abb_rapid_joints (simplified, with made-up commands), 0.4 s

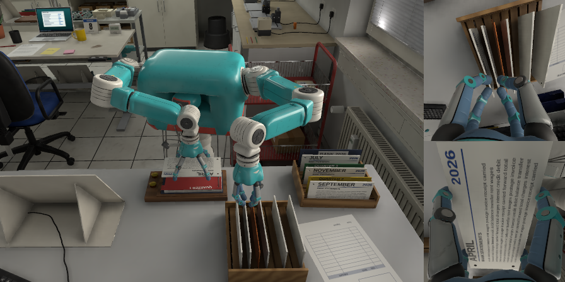R joints 109 16 -88 90 -76 74 127, 375 70 841, 0 0 -100, -83 56 0, 126, tips 0 -82 117, 81 0 118, 0 82 118, -82 0 117. L joints 92 56 -70 76 -89 93 172, 589 289 931, 12 5 -99, -68 73 -5, 17, tips 0 15 123, 15 0 123, 0 -15 123, -15 0 123. Torso joints 323. Base. Camera 1230 325 1583, -80 -17 -57, -19 98 -2
T_ROB_R: MoveAbsJ [109.3,15.9,-88.4,89.7,-76.3,74.3,127.0], v10, fine, tool0;
T_ROB_R: g_MoveTo 126.1;
T_ROB_R: Set_thumb [0.0,-82.1,117.3];
T_ROB_R: Set_index [81.5,0.0,117.5];
T_ROB_R: Set_middle [0.0,81.7,117.7];
T_ROB_R: Set_ring [-81.9,0.0,117.5];
T_ROB_L: MoveAbsJ [92.3,56.4,-70.4,75.9,-89.4,92.8,172.2], v10, fine, tool0;
T_ROB_L: g_MoveTo 17.2;
T_ROB_L: Set_thumb [0.0,15.4,123.1];
T_ROB_L: Set_index [15.3,0.0,122.8];
T_ROB_L: Set_middle [0.0,-15.2,122.6];
T_ROB_L: Set_ring [-15.2,0.0,122.9];
Set_torso [322.7];
Set_base [0.0,0.0,0.0];

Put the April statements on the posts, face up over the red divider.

T_ROB_R: MoveAbsJ [109.5,16.0,-88.3,89.6,-76.1,74.5,126.9], v10, fine, tool0;
T_ROB_R: Set_thumb [0.0,-73.2,121.3];
T_ROB_R: Set_index [68.2,-2.0,123.2];
T_ROB_R: Set_middle [-1.0,67.9,124.1];
T_ROB_R: Set_ring [-64.9,-2.0,124.5];
T_ROB_L: MoveAbsJ [105.2,53.2,-100.5,67.4,-68.0,78.9,172.8], v400, fine, tool0;
T_ROB_L: Set_index [15.4,0.0,122.7];
T_ROB_L: Set_middle [0.0,-15.3,122.6];
T_ROB_L: Set_ring [-15.3,0.0,122.9];
Set_torso [321.1];
